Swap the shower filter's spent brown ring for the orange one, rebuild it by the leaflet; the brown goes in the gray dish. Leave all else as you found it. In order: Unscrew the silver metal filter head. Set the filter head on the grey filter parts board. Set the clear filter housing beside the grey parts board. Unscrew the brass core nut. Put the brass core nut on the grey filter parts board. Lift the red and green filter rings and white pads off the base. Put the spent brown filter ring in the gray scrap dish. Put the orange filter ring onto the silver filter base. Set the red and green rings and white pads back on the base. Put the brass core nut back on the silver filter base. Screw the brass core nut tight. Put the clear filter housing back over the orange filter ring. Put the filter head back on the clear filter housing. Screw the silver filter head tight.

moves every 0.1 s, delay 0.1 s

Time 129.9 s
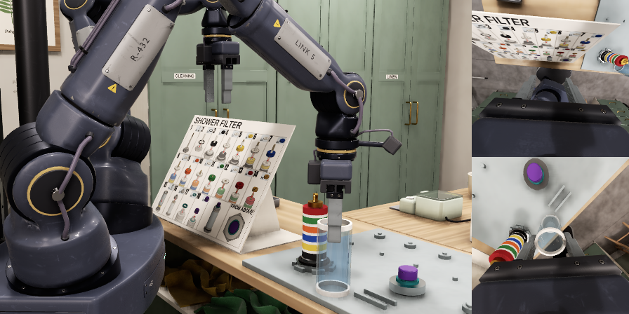C508 R543564462500600500483500401056e487461428 L491513548500600500558500418059e414459562

hold
hold
hold
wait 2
R499487499
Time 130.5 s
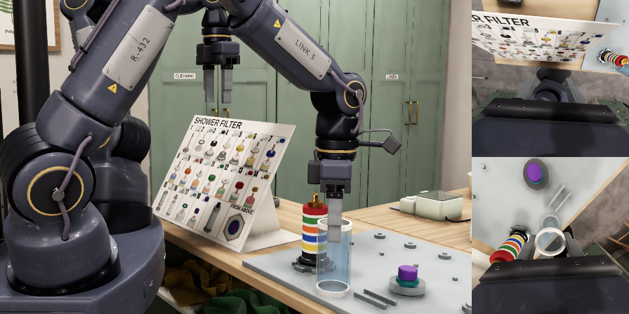C508 R543564462500600500482500402056e487461428 L491513548500600500558500418059e414459562

R499474499
R499469499
R498472499
R499483499
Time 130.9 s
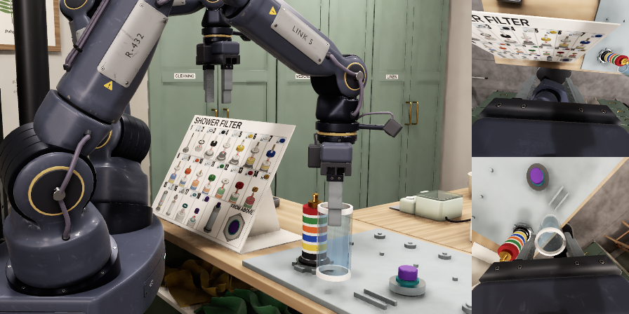C508 R543554462500600500482500402056e483458426 L491513548500600500558500418059e414459562

R499494500
hold
hold
hold
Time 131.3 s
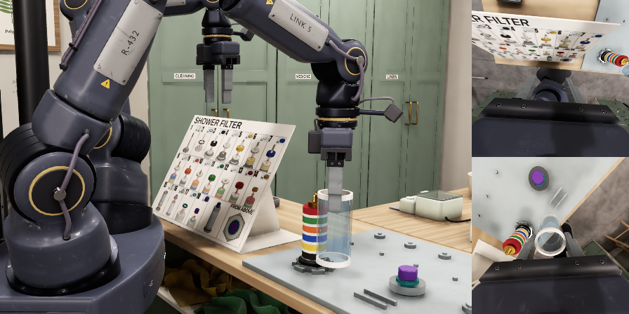C508 R543551462500600500482500402056e483458426 L491513548500600500558500418059e414459562

R499482499500491500500
R499465499500482500500
R499451499500476499500
R498448503500473500500
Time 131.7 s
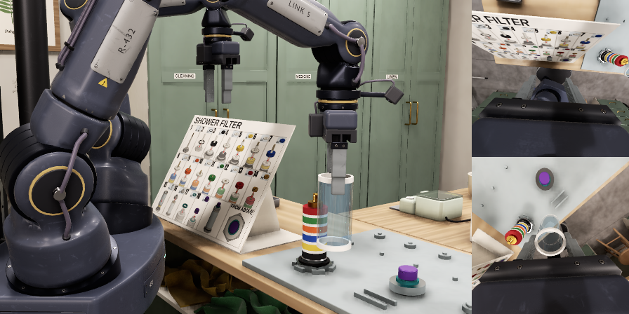C508 R543539462500600500504500400056e479456422 L491513548500600500558500418059e414459562

R496452516500471500500
R494463531500471500500
R492478544500471500500
R491493550500472500500
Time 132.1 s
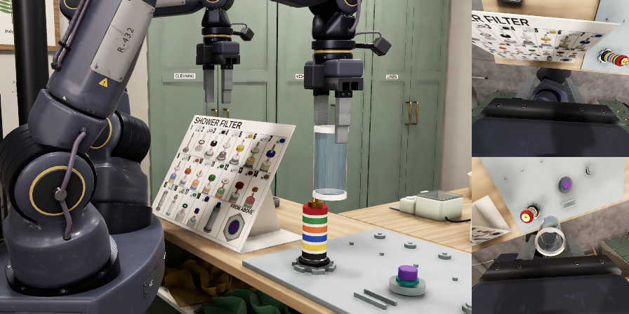C508 R541523474500600500545500411056e479456425 L491513548500600500558500418059e414459562

R492509547500473500500
R493519537500475499500
R495522520500481499500
R497519507501487500500
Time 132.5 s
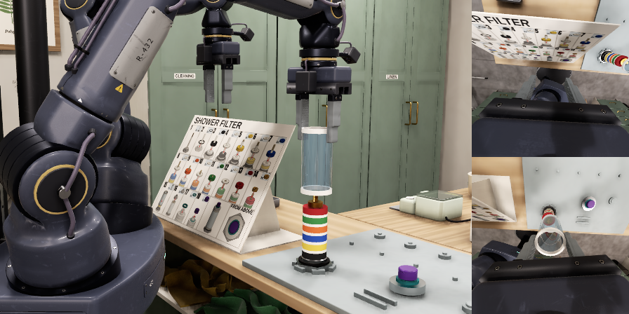C508 R538530490500600499574499433056e484459434 L491513548500600500558500418059e414459562

R499510499501494500500
hold
R499499499
hold
hold
